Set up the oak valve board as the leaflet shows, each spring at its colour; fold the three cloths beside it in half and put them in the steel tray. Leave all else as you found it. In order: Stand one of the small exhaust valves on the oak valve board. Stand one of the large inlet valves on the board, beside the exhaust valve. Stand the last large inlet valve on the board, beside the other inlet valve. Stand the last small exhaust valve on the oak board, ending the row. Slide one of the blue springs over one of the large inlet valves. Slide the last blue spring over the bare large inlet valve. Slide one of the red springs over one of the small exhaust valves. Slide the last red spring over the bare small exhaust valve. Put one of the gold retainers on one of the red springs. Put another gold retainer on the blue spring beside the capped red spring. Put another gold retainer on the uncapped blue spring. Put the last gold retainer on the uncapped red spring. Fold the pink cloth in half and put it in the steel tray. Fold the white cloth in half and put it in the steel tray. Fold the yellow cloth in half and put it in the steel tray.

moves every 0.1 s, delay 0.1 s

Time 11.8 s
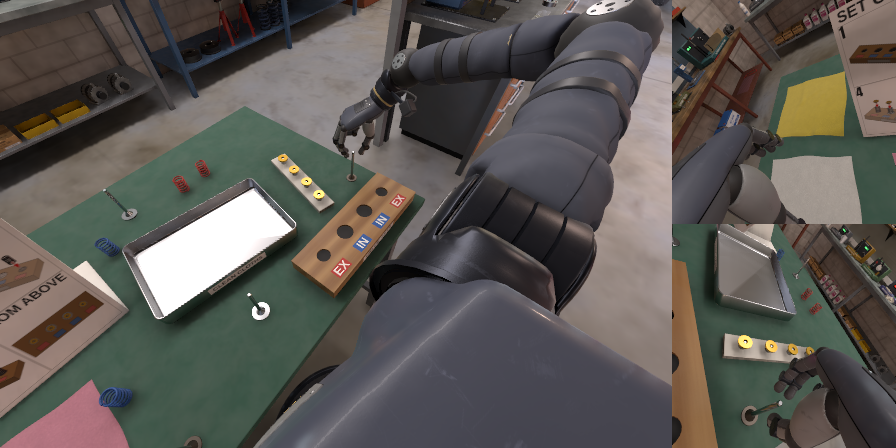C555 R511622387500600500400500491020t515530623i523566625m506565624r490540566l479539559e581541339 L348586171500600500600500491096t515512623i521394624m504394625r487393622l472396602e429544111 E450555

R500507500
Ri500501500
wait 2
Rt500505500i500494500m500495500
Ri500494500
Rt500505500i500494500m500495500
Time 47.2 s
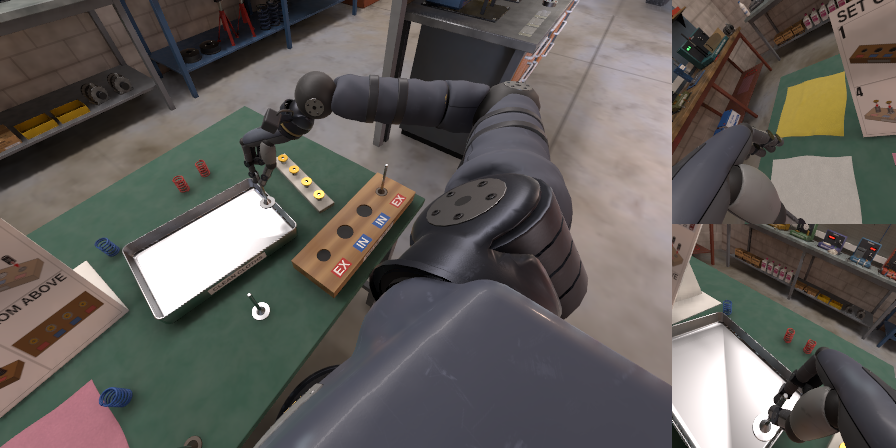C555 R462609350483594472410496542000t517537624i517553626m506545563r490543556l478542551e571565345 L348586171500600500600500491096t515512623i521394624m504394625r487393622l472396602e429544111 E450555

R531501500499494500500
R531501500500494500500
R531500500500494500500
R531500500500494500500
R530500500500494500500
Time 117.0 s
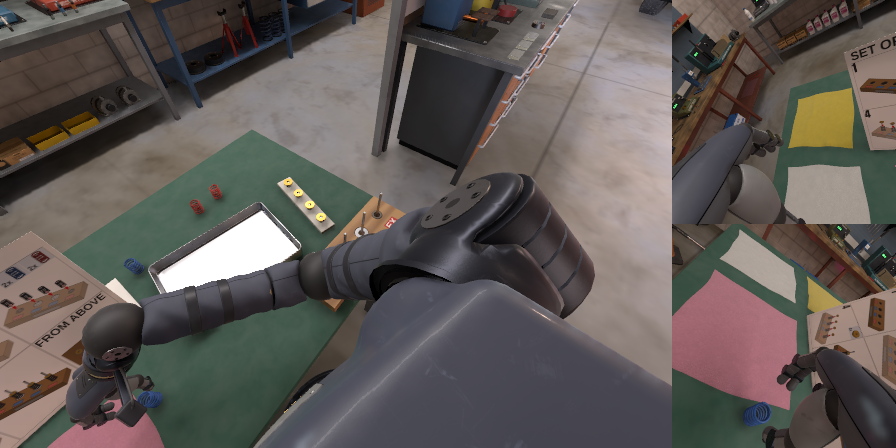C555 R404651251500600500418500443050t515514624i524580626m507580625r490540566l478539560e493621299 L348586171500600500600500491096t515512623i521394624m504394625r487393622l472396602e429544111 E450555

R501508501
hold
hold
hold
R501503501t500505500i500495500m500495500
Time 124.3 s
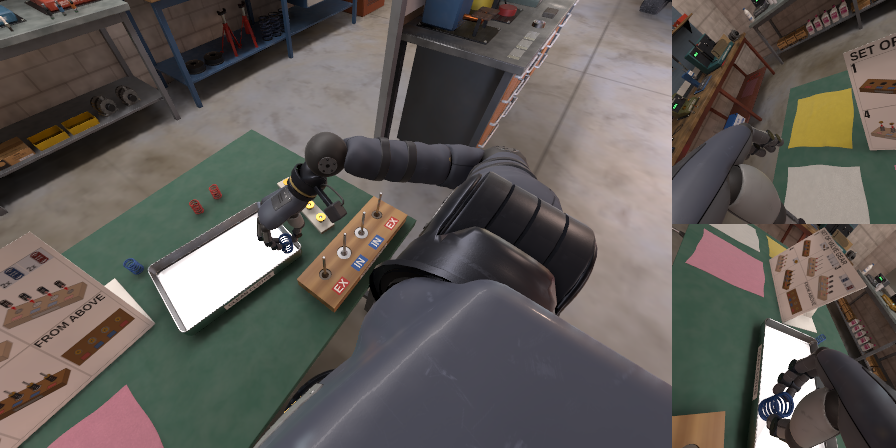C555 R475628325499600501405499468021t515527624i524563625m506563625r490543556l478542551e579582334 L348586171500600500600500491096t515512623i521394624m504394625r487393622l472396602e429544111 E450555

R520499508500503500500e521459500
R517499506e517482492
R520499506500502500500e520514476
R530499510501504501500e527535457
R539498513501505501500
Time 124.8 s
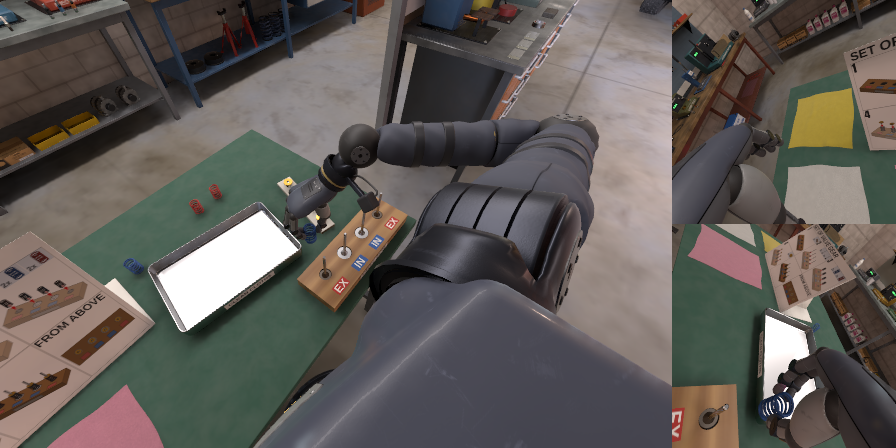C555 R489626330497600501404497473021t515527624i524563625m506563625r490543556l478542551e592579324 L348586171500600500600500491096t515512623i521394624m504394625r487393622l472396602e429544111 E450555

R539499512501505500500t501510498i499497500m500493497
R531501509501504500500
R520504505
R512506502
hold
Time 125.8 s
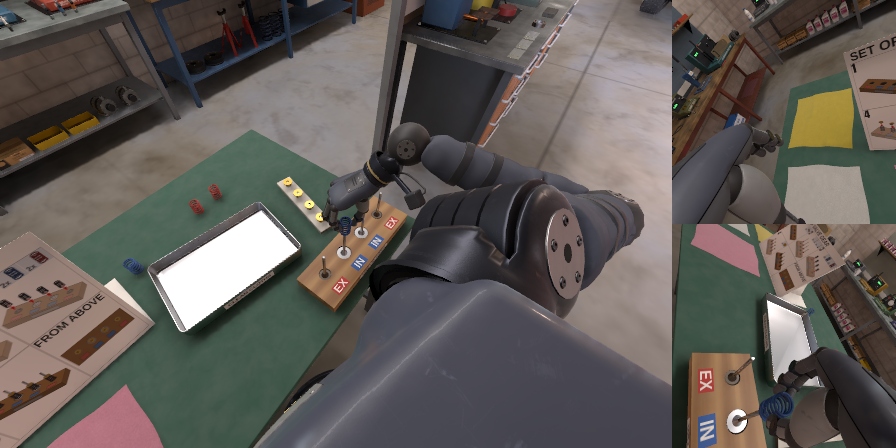C555 R504628334497600502402497479021t516527624i523563625m507563625r490543556l478542551e599587307 L348586171500600500600500491096t515512623i521394624m504394625r487393622l472396602e429544111 E450555

R500511500
R500514500499500500500
R500517499
R500519499
R500519500
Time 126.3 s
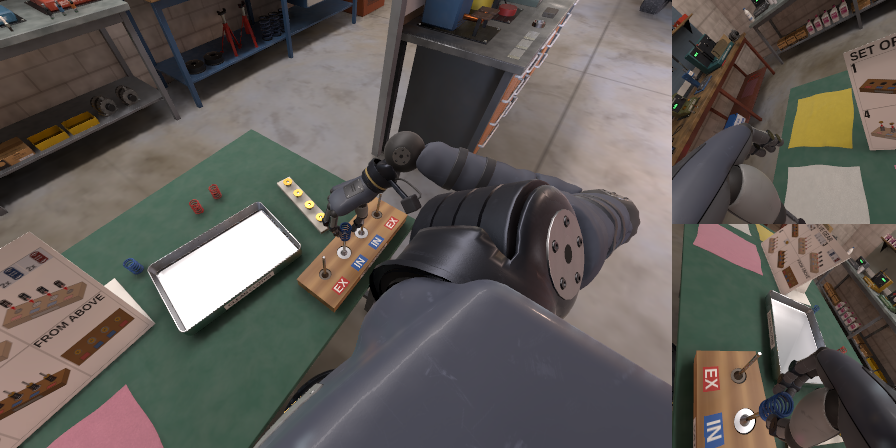C555 R504637334497600499402497479021t516527624i523563625m507563625r490543556l478542551e598588306 L348586171500600500600500491096t515512623i521394624m504394625r487393622l472396602e429544111 E450555

R500519500
R500519500
R501519500
R500517500
R500514500
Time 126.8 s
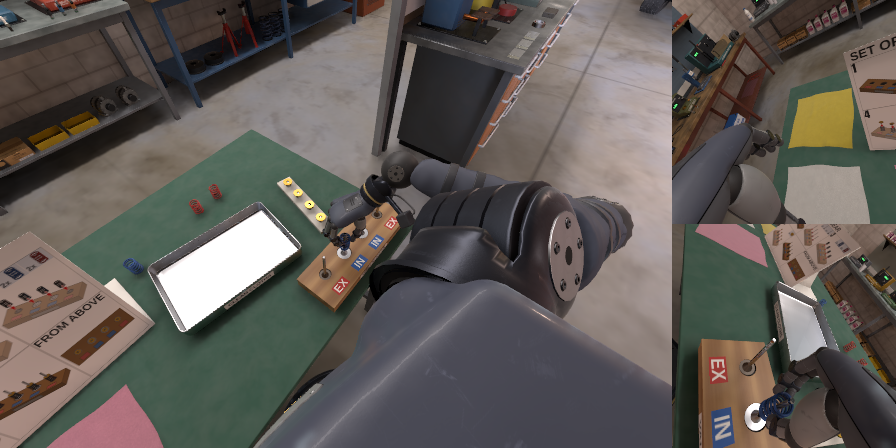C555 R504646334497600499402497479021t516527624i523563625m507563625r490543556l478542551e597591305 L348586171500600500600500491096t515512623i521394624m504394625r487393622l472396602e429544111 E450555

R500510500
R500507500
hold
hold
hold
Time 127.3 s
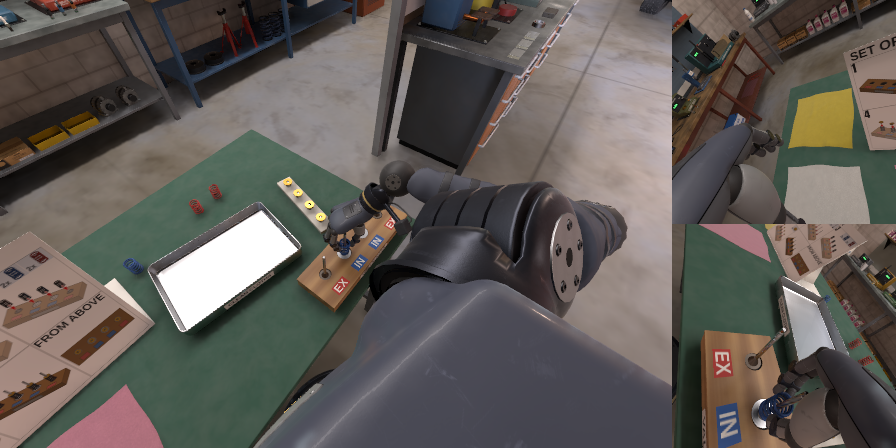C555 R504650334497600499402497479021t516527624i523563625m507563625r490543556l478542551e597592305 L348586171500600500600500491096t515512623i521394624m504394625r487393622l472396602e429544111 E450555

R501500500
R501501500
R500503500
R500504500
R500504500
R500504501
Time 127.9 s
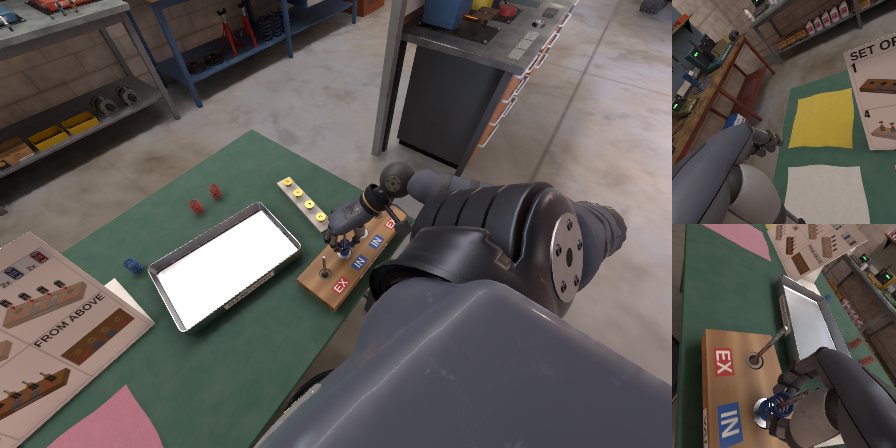C555 R504652334497600499402497479021t516527624i523563625m507563625r490543556l478542551e597592305 L348586171500600500600500491096t515512623i521394624m504394625r487393622l472396602e429544111 E450555

R500504501
hold
R500501500
hold
hold
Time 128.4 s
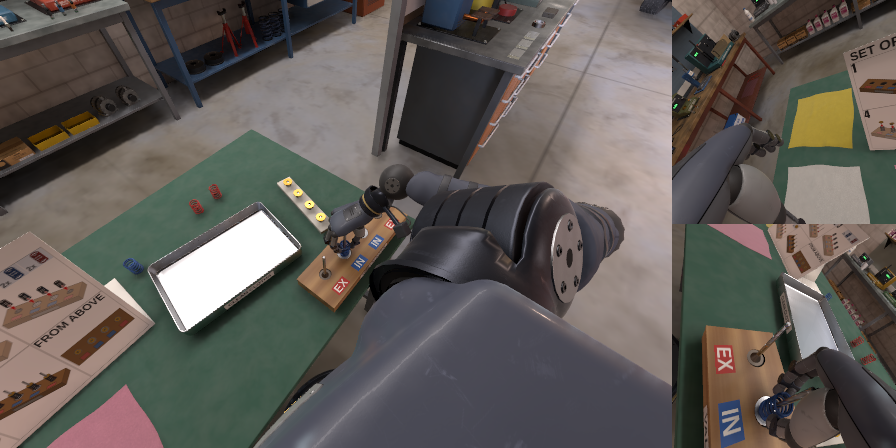C555 R504653334497600499402497479021t516527624i523563625m507563625r490543556l478542551e597593305 L348586171500600500600500491096t515512623i521394624m504394625r487393622l472396602e429544111 E450555

Rt500508498i500498499m499495498
Rt500503500i500499500m500498500
Rt500499500i500501500m500501500
Rt500498500i500502500m501502500
Rt500497500i500504500m500503500
Rt500496500i500505500m500504500
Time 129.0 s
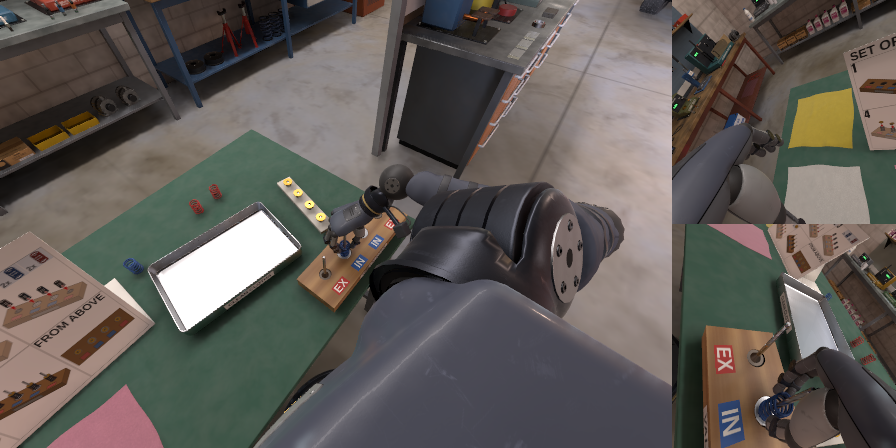C555 R504653334497600499402497479026t516525625i524565625m507566626r490543556l478542551e597593305 L348586171500600500600500491096t515512623i521394624m504394625r487393622l472396602e429544111 E450555

Rt500491500i500512500m500511500r500500503l500499504
Rt500493500i500510500r500499504l500499503
Rm500507500r500498507l501498506
Ri500502500r500499504l500499503
Rm499501500r500500504l500500503
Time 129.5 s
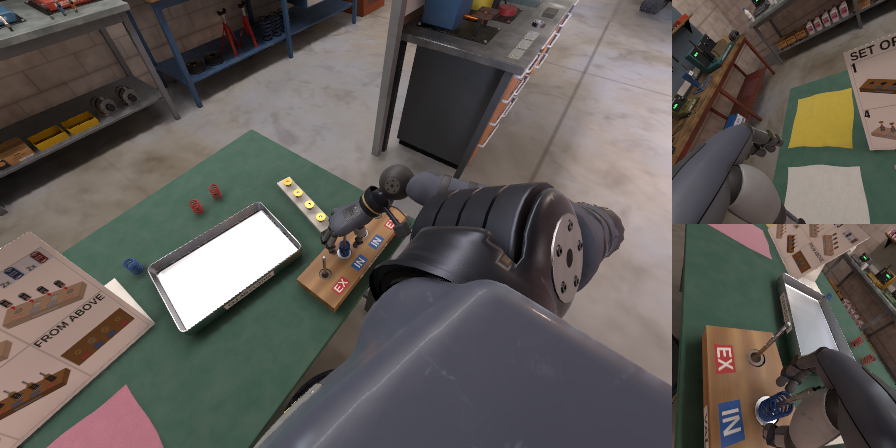C555 R504653334497600499402497479045t515517625i524577625m507576626r490541561l479540556e597593305 L348586171500600500600500491096t515512623i521394624m504394625r487393622l472396602e429544111 E450555

Rr500500502l500500502
Rr500500502
Rr500500502
Rr500500502l501500501
Rr500499501
hold
R500499500
R500495500
R501489499
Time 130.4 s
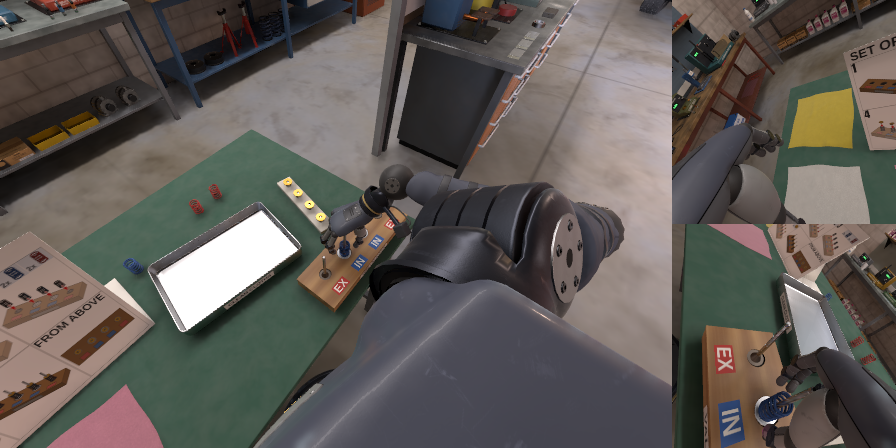C555 R504652334497600499402497479046t515516625i524577625m506577626r490540566l479540559e597593305 L348586171500600500600500491096t515512623i521394624m504394625r487393622l472396602e429544111 E450555

R500481499
R500475500
R500471500
R500469501
R499469501e502490507
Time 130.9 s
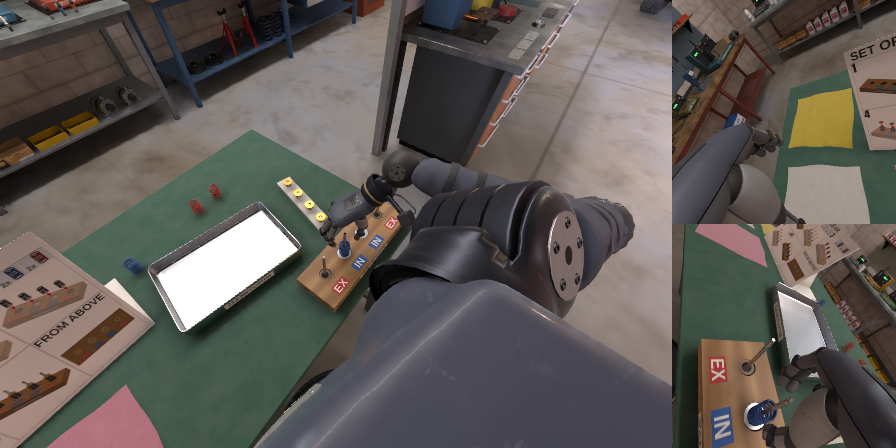C555 R504640334497600499402497479046t516516625i524577625m506577626r490540566l479540559e598589306 L348586171500600500600500491096t515512623i521394624m504394625r487393622l472396602e429544111 E450555

R496470502e500490510
R492474504
R490479505
R491486505
R494491503
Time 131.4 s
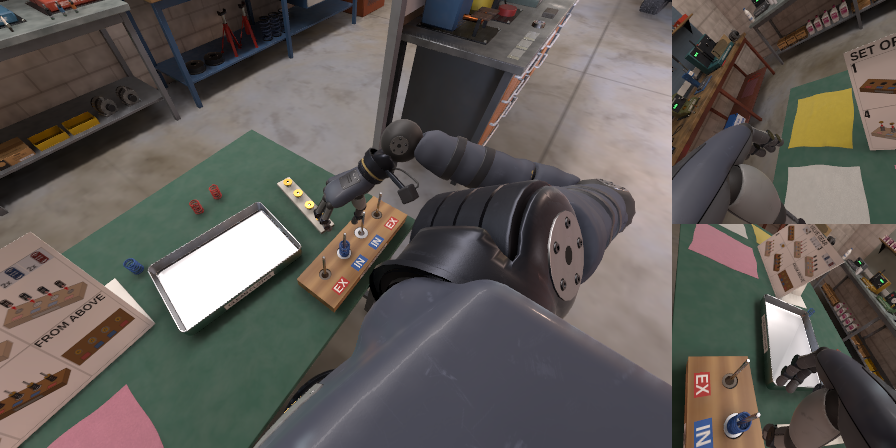C555 R501626336497600499402497479046t516516625i524577625m506577626r490540566l479540559e597585313 L348586171500600500600500491096t515512623i521394624m504394625r487393622l472396602e429544111 E450555

R497495501
hold
R500500500
hold
hold
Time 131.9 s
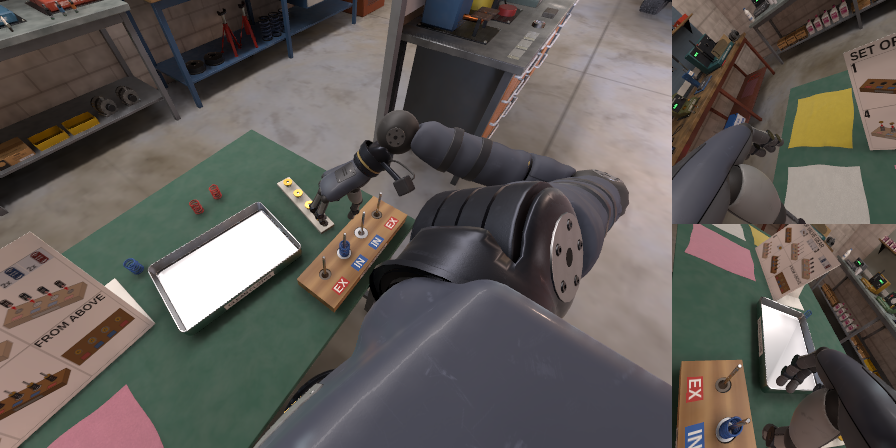C555 R500625336497600499402497479046t516516625i524577625m506577626r490540566l479540559e596584314 L348586171500600500600500491096t515512623i521394624m504394625r487393622l472396602e429544111 E450555

hold
R498501501499501501500
R496502501499502501500
R495503501498502501500e496507501
R492504501497502501500e494511501
R490505502497503502500e492512502
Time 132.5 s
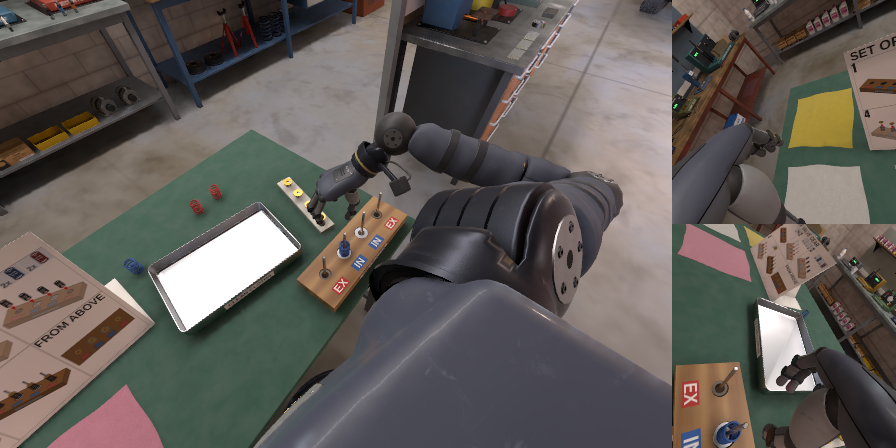C555 R497626337496600496402495482046t516516625i524577625m506577626r490540566l479540559e594587315 L348586171500600500600500491096t515512623i521394624m504394625r487393622l472396602e429544111 E450555

R487505502496504502500e491513503
R485506501495505502500e489515503
R482506502495505503500e487516503
R479507501495504503500e484517505
R475507500494503503500e481517508
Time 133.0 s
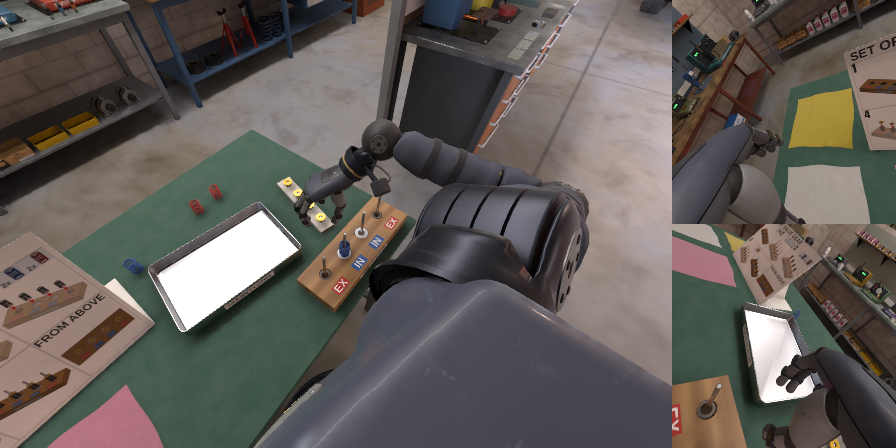C555 R488629337491599487401489491046t516516625i524577625m506577626r490540566l479540559e588595317 L348586171500600500600500491096t515512623i521394624m504394625r487393622l472396602e429544111 E450555

R472506499494504503500e479517508
R469506498494504503500e476517509
R466505497494502502500e473516511
R464503496494502502500e470515513
R462501495494501502500e469513513
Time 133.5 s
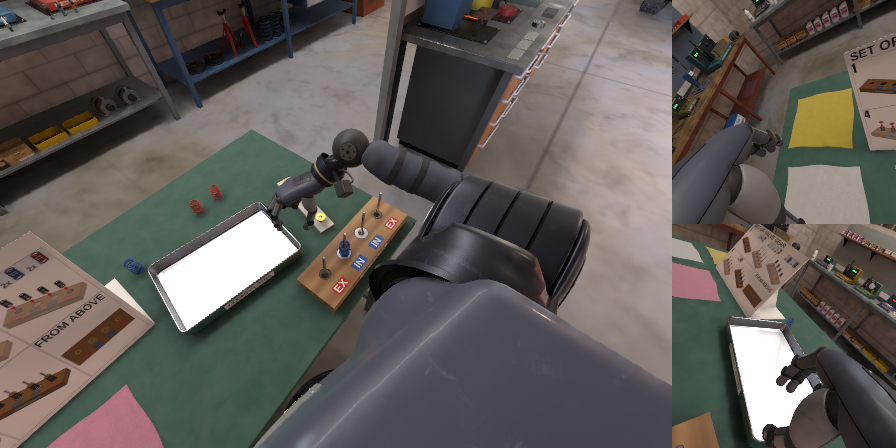C555 R470632335486596476401485497046t516516625i524577625m506577626r490540566l479540559e574604323 L348586171500600500600500491096t515512623i521394624m504394625r487393622l472396602e429544111 E450555

R460501493495500501500e467510515
R459499492496500501500e465506516
R458497491497500500500e464503516
R458495491498499499500e463500517
R460494490500499499500e463496518
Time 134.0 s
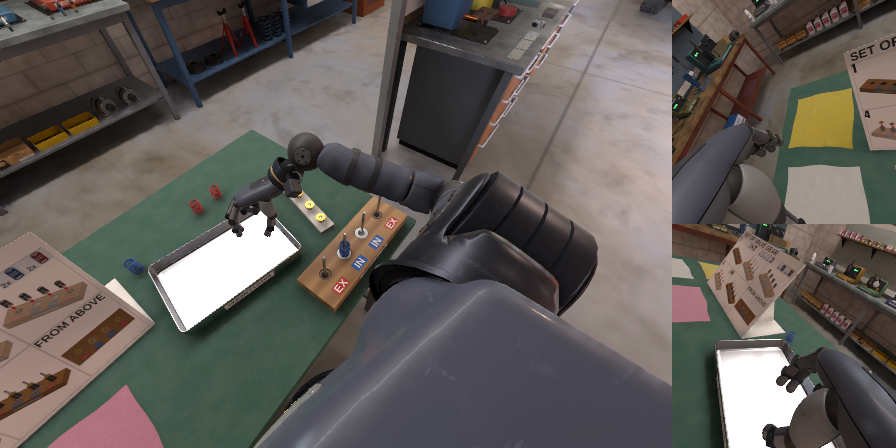C555 R447631331487594469401485497046t516516625i524577625m506577626r490540566l479540559e553607332 L348586171500600500600500491096t515512623i521394624m504394625r487393622l472396602e429544111 E450555

R461494491501499499500e464493517
R463493492502498498500e463489517
R465492492503498498500e464486516
R468491494505499498500e467483515
R471491496506500497500e468481514
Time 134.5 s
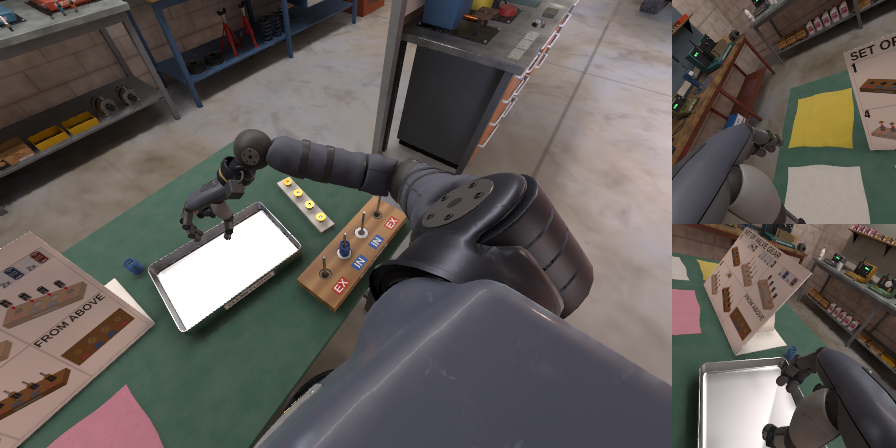C555 R428627326492596473401490494046t516516625i524577625m506577626r490540566l479540559e533600341 L348586171500600500600500491096t515512623i521394624m504394625r487393622l472396602e429544111 E450555

R473491498506500497500e470479513
R476491500507500498500e473478511
R479491502507501498500e476477509
R481491503507501498500e478477508
R483491505508501498500e480478507
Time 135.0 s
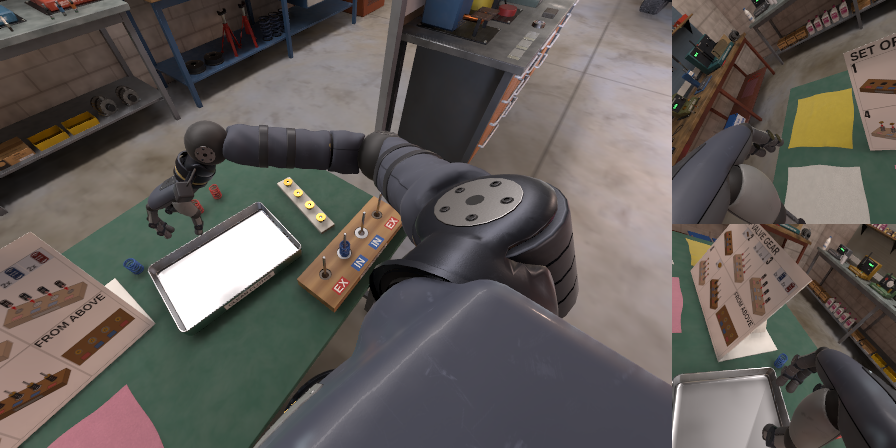C555 R414623327497599487400497493046t516516625i524577625m506577626r490540566l479540559e518588347 L348586171500600500600500491096t515512623i521394624m504394625r487393622l472396602e429544111 E450555

R486492506507501498500e483480506
R489492506506502499500e487481505
R491493506506502499500e489482504
R493494506505501499500e491487502
R494495505504501500500e493491501
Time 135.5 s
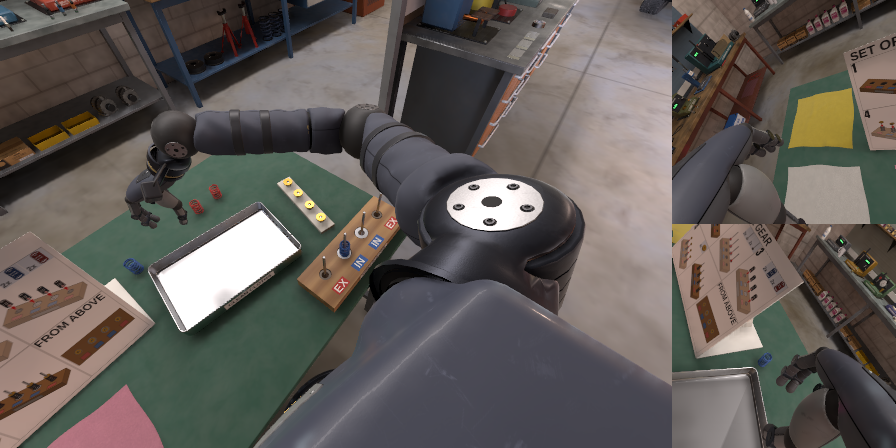C555 R408619331500600498400500496046t516516625i524577625m506577626r490540566l479540559e511578350 L348586171500600500600500491096t515512623i521394624m504394625r487393622l472396602e429544111 E450555

R496496504503501500500e495492501
R498498502e497495501
hold
R500500500
hold
hold
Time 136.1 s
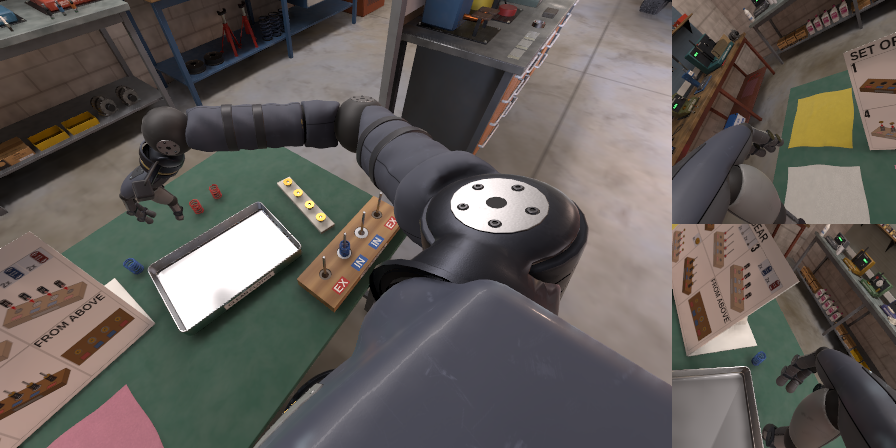C555 R407618332500600500400500497046t516516625i524577625m506577626r490540566l479540559e510576350 L348586171500600500600500491096t515512623i521394624m504394625r487393622l472396602e429544111 E450555

hold
R500503500e500503500 L500504500e500503500
R500510500e500510500 L500511500e500510500
R500519500e500518500 L500518500e500517500
R500525500e500523500 L500523500e500521500
R500526500e500524499 L500526500e501522500
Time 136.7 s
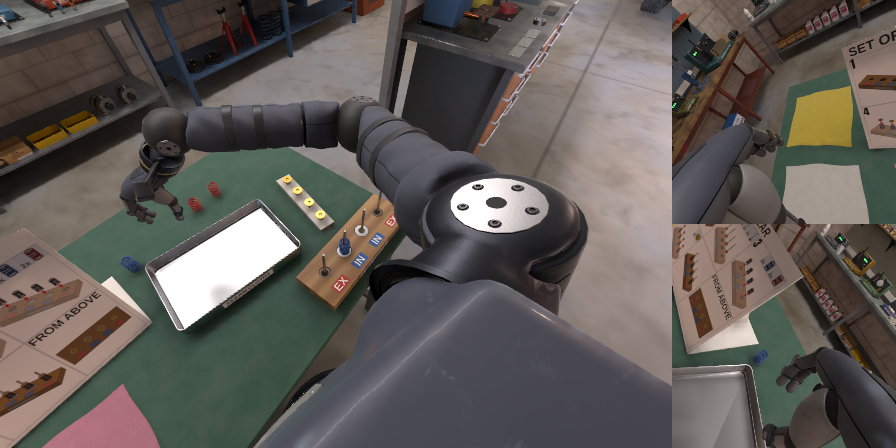C555 R407619332500600500400500497046t516516625i524577625m506577626r490540566l479540559e510577350 L348587171500600500600500491096t515512623i521394624m504394625r487393622l472396602e429545111 E450555

R500522500e500522500 L500523500e500521500
R501522500e500521500 L500521500e500521500
R501520500e500521500 L501520500e500521500
R500520500e500520500 L501520501e500520500
R500519500e499520500 L500519500e500520500
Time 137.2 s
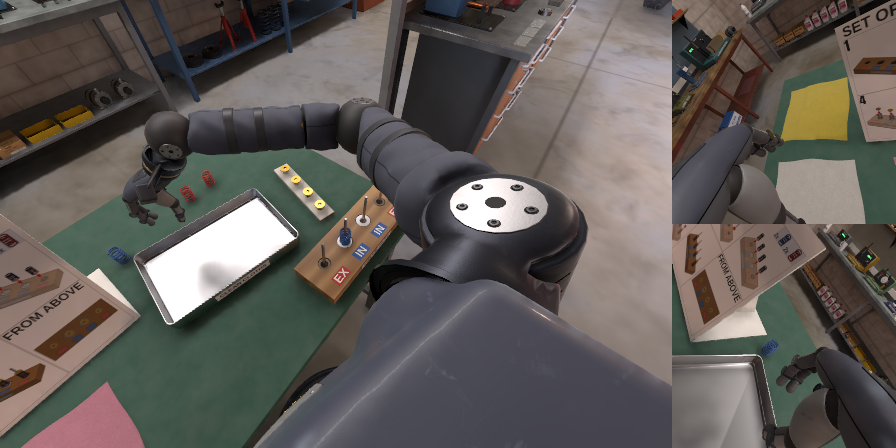C555 R407620332500600500400500497046t516516625i524577625m506577626r490540566l479540559e510576350 L348588171500600500600500491096t515512623i521394624m504394625r487393622l472396602e429544111 E450555

R500517500e500519500 L500517500e500521500
R500511500e499515501 L500511500e499519500
hold
R501501500
hold
